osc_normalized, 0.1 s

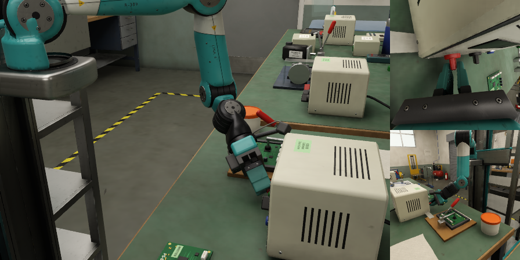R 673 -5 44, 55 -59 -59, 0 -70 71, 12. Camera 780 -763 495, -30 87 -39, 95 32 -2

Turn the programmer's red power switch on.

[0.000, 0.000, 0.000, 0.000, 0.000, 0.000, 1.00]
